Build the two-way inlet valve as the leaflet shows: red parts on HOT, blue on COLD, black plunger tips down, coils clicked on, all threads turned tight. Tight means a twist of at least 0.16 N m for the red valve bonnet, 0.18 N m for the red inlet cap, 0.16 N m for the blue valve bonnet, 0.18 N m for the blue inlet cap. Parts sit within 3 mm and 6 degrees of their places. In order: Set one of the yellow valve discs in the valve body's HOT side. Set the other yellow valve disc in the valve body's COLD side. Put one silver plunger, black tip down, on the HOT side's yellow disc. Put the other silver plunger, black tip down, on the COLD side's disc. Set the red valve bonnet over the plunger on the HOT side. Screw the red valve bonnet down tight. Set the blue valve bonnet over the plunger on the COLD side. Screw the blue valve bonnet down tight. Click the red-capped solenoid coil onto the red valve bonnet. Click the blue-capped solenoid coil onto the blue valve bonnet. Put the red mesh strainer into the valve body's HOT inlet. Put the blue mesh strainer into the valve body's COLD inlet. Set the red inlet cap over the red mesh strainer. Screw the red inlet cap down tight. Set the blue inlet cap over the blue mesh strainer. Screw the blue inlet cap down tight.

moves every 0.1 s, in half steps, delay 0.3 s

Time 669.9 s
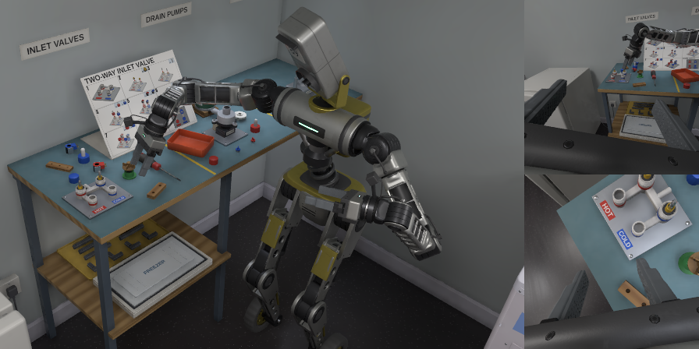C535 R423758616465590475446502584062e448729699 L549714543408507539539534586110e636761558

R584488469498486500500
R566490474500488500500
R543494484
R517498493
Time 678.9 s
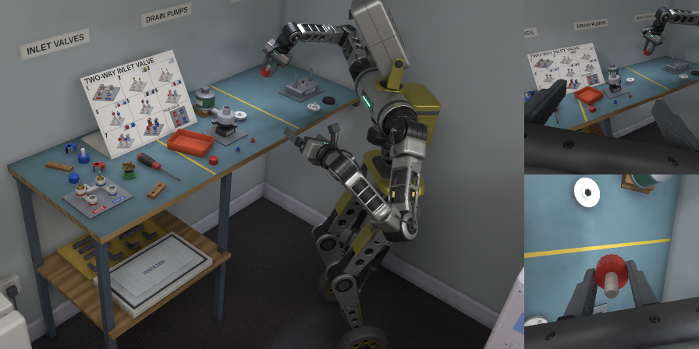C535 R514744785460590519418456537038e594709814 L545714615452507588584534543110e622761573

R498500498500500500500 B550503568
B554504573
B557504577
B557504578
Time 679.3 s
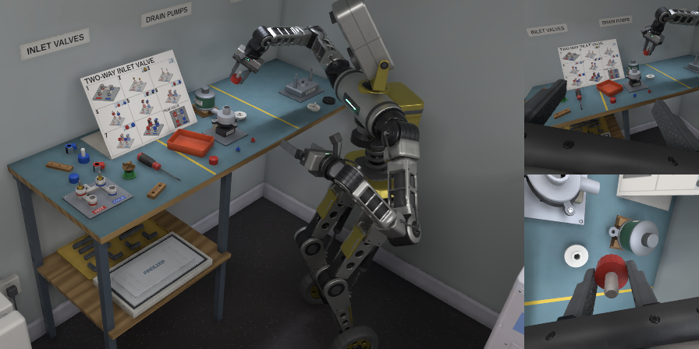C535 R485744762458590514413456523038e565709805 L541714599440507580577534555110e623761569

R500500498 L502500500 B557504578
B555504575
B552504570
L500500500 B546503563
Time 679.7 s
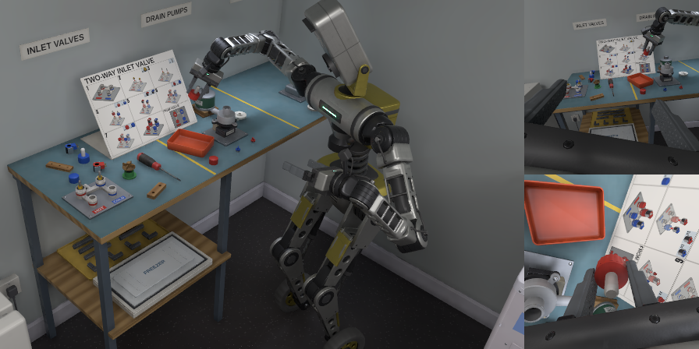C535 R445744713456590502410456500038e506709772 L541714570421507561560534573110e629761562

R502498502 B540502555
L500500502 B533501545
B526501535
R500500504 B517501523
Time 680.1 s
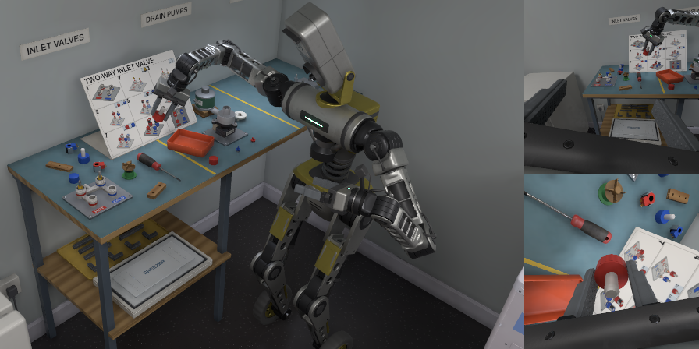C535 R424744671457590494412456483038e473709740 L546714549411507545545533583110e633761558

L500498502 B508500510
R502498506 B507500502
B516500499
B532500500
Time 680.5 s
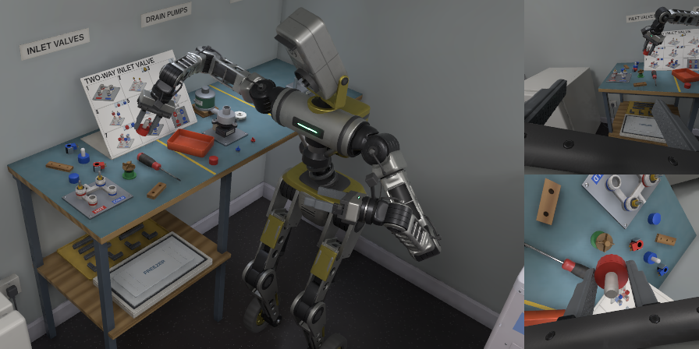C535 R418744654457590491413456476038e463709728 L548714541408507539539533586110e635761557

L496504494 B546500500
B555500501
B559500501
B560500501
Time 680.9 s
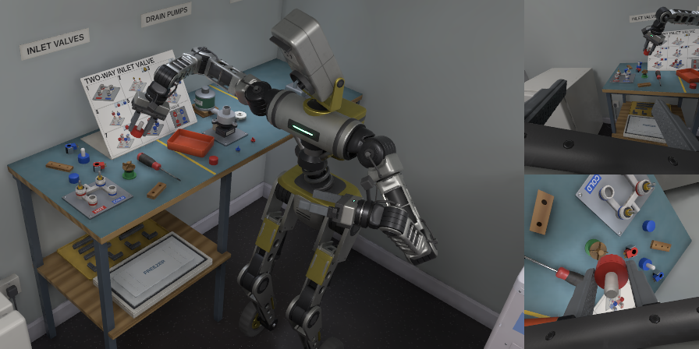C535 R413744648457590490413456476038e459709722 L543714535408507538538534586110e631761552

B557500500
B550500500
B539500500
B525500500
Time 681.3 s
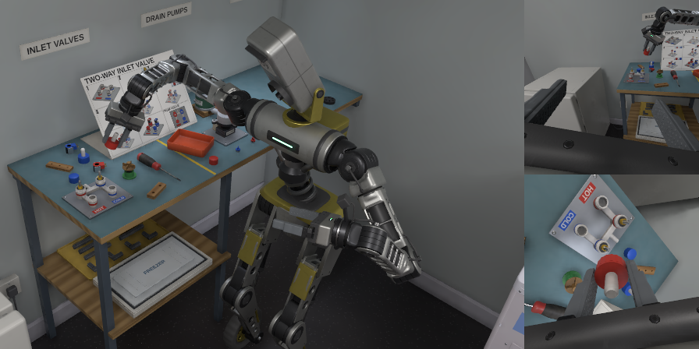C535 R396744628457590491413456476038e443709703 L527714515408507538538533586110e616761533

B511500500
hold
hold
R500500500
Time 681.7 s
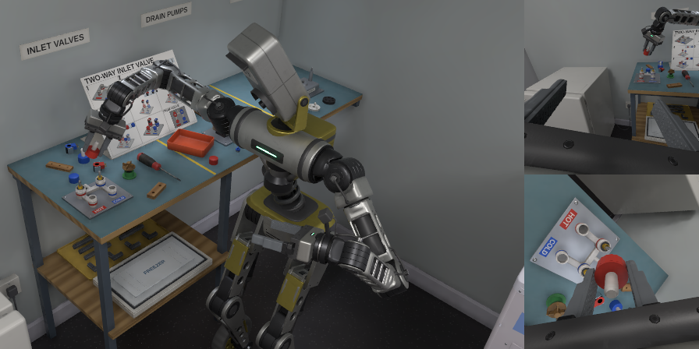C535 R386744615457590491413456476038e431709689 L517714503408507539539533586110e604761519

hold
hold
hold
R492512501512476495500
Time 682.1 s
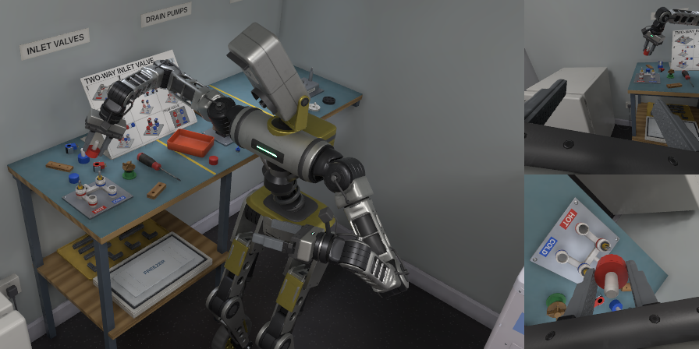C535 R387744616457590491413456476038e431709689 L517714503408507538538534586110e604761519

R486526499523452488500
R480536500529438484500
R478538500531430483500
R478538500529424482500
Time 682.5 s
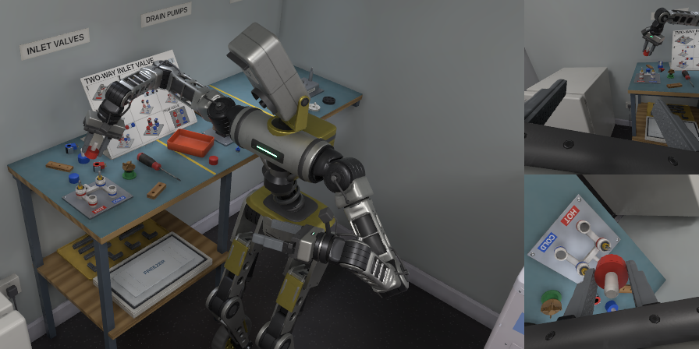C535 R385747616462592491417462458038e430710688 L517714503408507538538534586110e604761519

R478538500525422482500
R478538500520422480500
R478536500518420480500
R478536500514422481500
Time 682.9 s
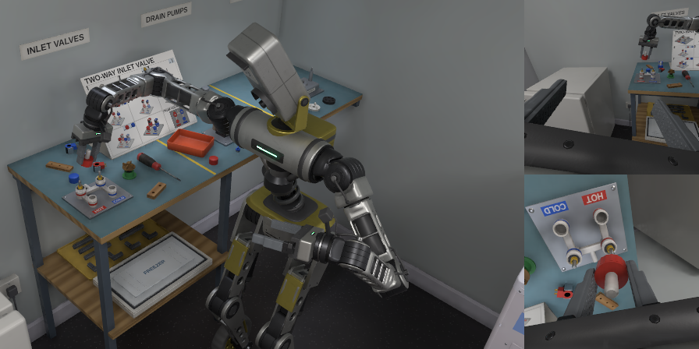C535 R381754616477597495443482419038e426714683 L517714503408507538538534586110e604761519

R480534502510428481500
R486534501507446485500
R492532501503466492500
R496520500502484496500
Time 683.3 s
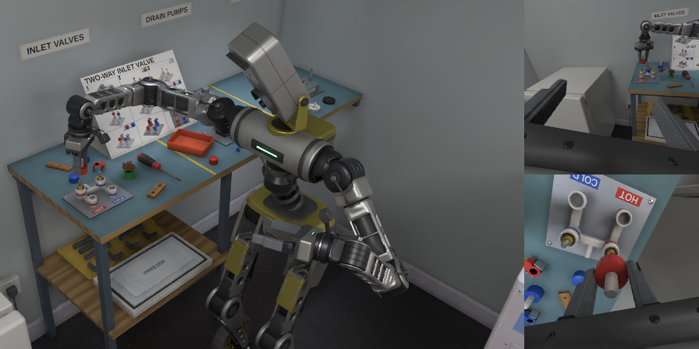C535 R376762616494600499495498400038e421720676 L517714503408507538538534586110e604761519

hold
hold
hold
hold
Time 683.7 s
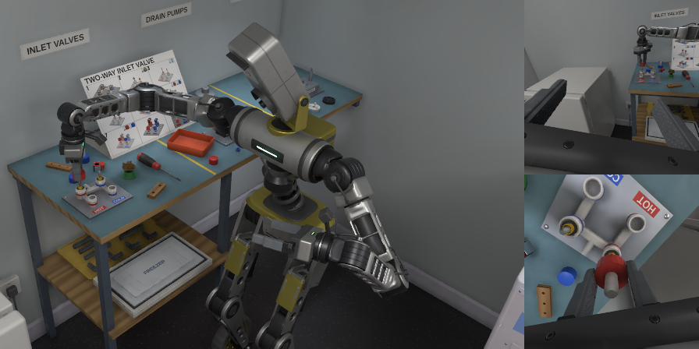C535 R375768616500600500517500401038e419723672 L517714503408507538538534586110e604761519

hold
R500500502
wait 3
R500512498
R500524498
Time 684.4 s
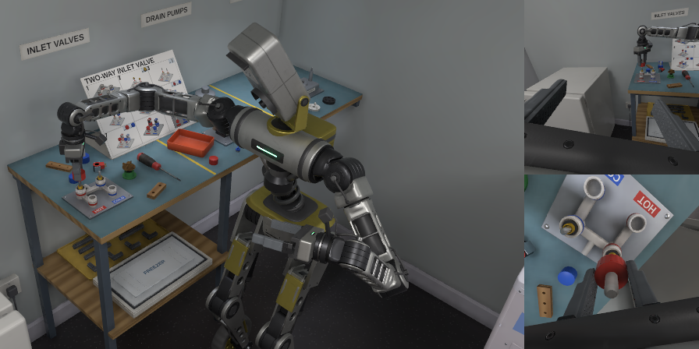C535 R375768616500600500517500401038e419723672 L517714503408507538538534586110e604761519

R500534500
R500538500
R500538500
R500532500
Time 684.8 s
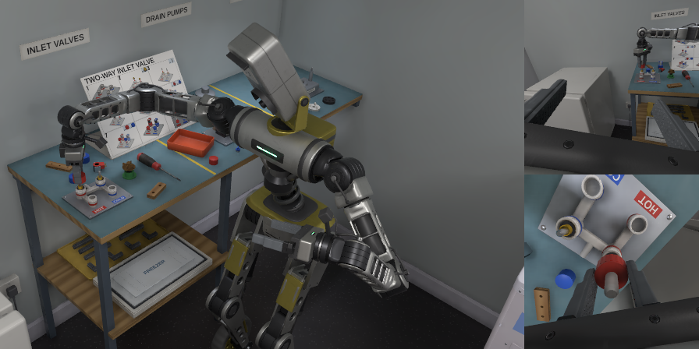C535 R375772616500600500517500401038e420724672 L517714503408507538538534586110e604761519

R500518500
hold
R500504500
hold
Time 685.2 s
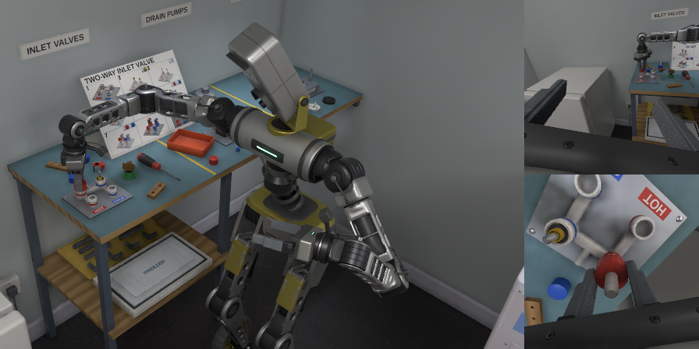C535 R375778616500600500517500401038e420725672 L517714503408507538538534586110e604761519

R500504500500508500500
R500504500500548500500
R500504500500592500500
R500504500500612500500
R500504500500618500500
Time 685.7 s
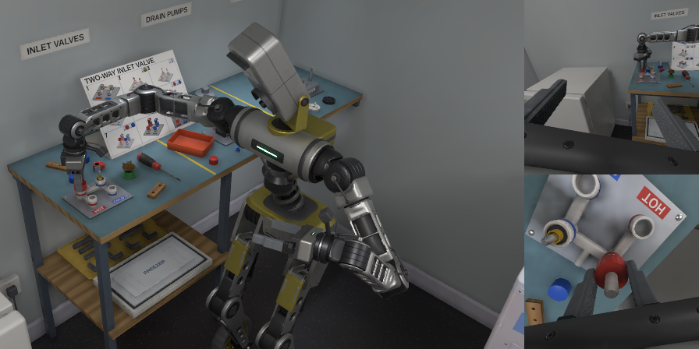C535 R375778616500600500511500401038e420725672 L517714503408507538538534586110e604761519

R500504500500618500500
R500504500502618500500
R500504498502618500500
R500504498500618500500
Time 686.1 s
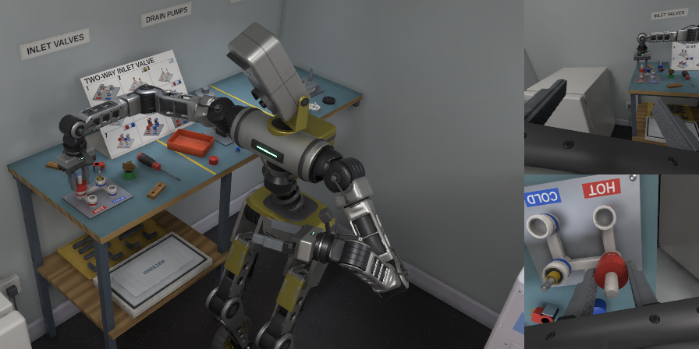C535 R375778616500600500428500431038e420725672 L517714503408507538538534586110e604761519

R500504498500618500500
R500504498502618500500
R498504498500618500500e498496498
R498504498500618500500
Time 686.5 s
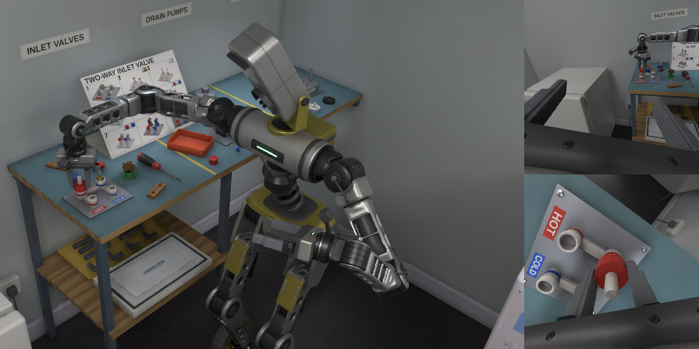C535 R375778616500600500401500510038e420725672 L517714503408507538538534586110e604761519

R498504498500618500500
R498504498500618500500
R498504498502620500500
R498504498502620500500
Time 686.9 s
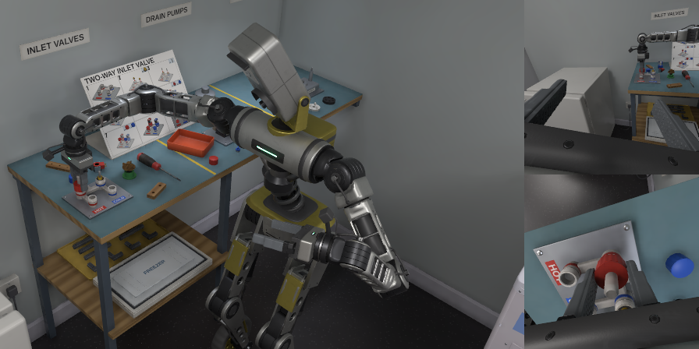C535 R375778616500600500434500575038e420725672 L517714503408507538538534586110e604761519

R498504500500618500500
R498504500502618500500
R498504500502618500500
R498504500502618500500
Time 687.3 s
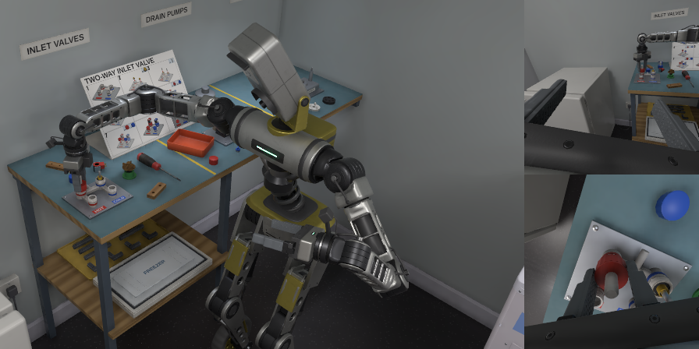C535 R375778616500600500525500597038e420725672 L517714503408507538538534586110e604761519

R498504500502618500500
R498504500502618500500
R498504500502618500500
R498504500502610498500
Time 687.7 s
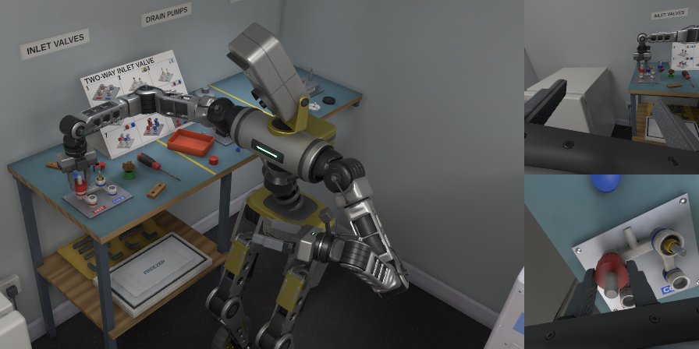C535 R375778616500600500590500544038e420725672 L517714503408507538538534586110e604761519

R498504500500572498500
hold
hold
hold
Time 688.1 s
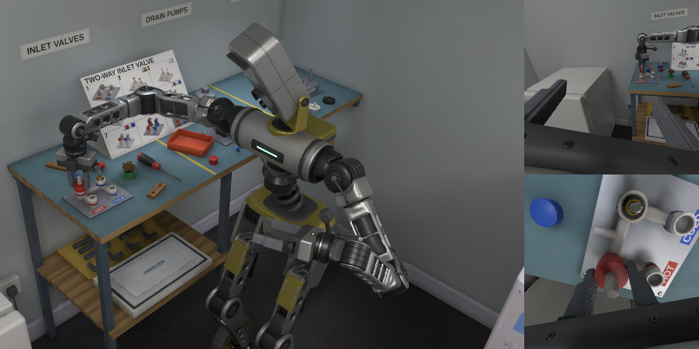C535 R375778616500600500597500476038e420726672 L517714503408507538538534586110e604761519

R498502500500500500500
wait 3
R498502500500500500510
hold
hold
R500498500
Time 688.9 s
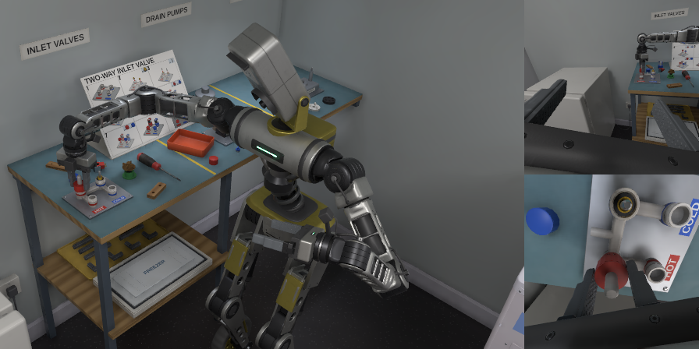C535 R375778616500600500596500471038e420726672 L517714503408507538538534586110e604761519

R502498500500484500500
R500500502500440500500
R500502502500400500500
R500502500500384500500
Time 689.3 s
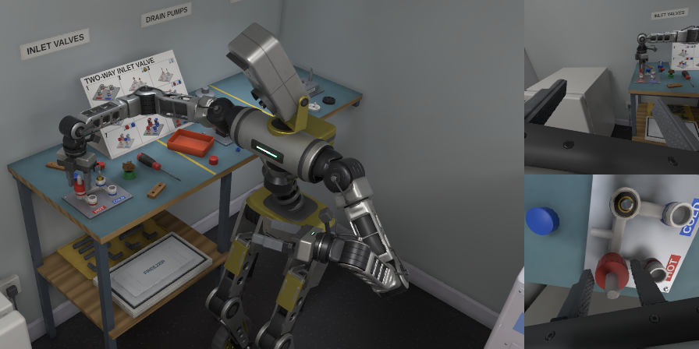C535 R375778616500600500597500476048e420726672 L517714503408507538538534586110e604761519

R500500500500382500500
R500500500500382500500
R500500500500384500500
R500500500500384500500
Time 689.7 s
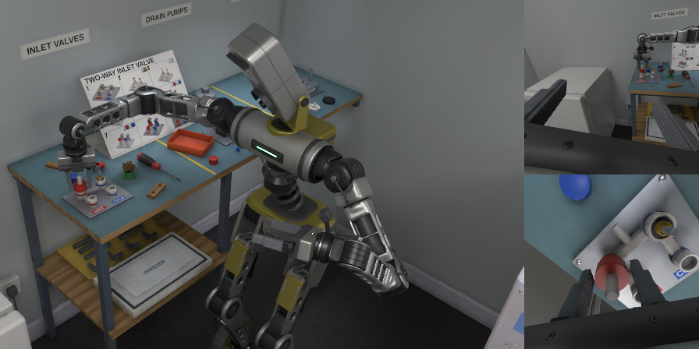C535 R375779616500600500585500552048e420726672 L517714503408507538538534586110e604761519

R500500500500382498500
R500500500498382498500
R500500500498382500500
R500500500500382500500
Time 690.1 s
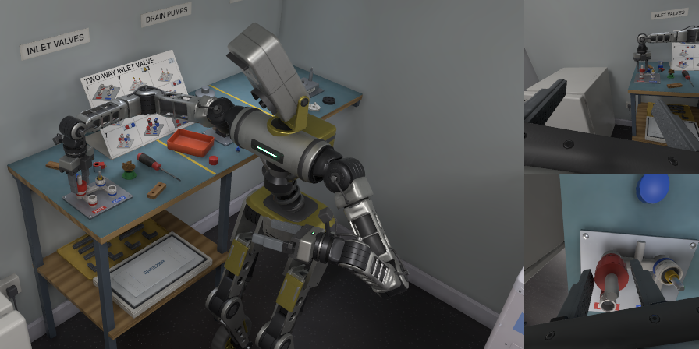C535 R375779616500600501526499596048e420726672 L517714503408507538538534586110e604761519

R500500500500382500500
R500500500498384500500
R500500502498384500500
R500500500500382500500
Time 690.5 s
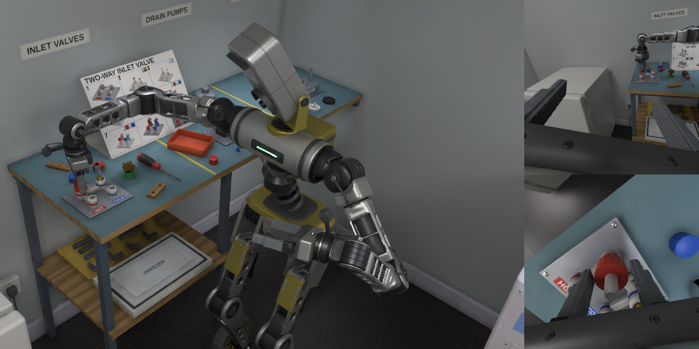C535 R375779616500600500434500575048e420726672 L517714503408507538538534586110e604761519

R500500498500382500500
R500500500500382500500
R500500500498382500500
R500500500498384500500
